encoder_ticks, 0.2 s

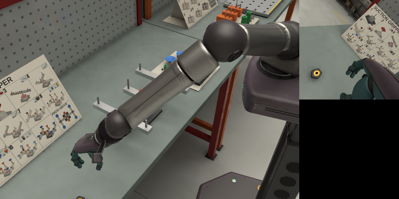R joints -60 70 -24 66 -16 22 66, 565 446 101, 0 0 -100, 100 8 0, 46, tips 14 16 124, 24 77 125, 7 77 125, -10 40 66, -22 39 60. Torso joints 865. Base. Camera 165 952 909, 27 -71 -65, -94 -35 0
1364,2847,1775,2803,1868,2295,2794,46,14,16,124,24,77,125,7,77,125,-10,40,66,-22,39,60,865,0,0,2048

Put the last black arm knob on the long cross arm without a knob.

1397,2938,1847,2652,1845,2288,2700,46,15,16,124,24,77,125,6,77,125,-10,40,66,-21,39,59,865,0,0,2048
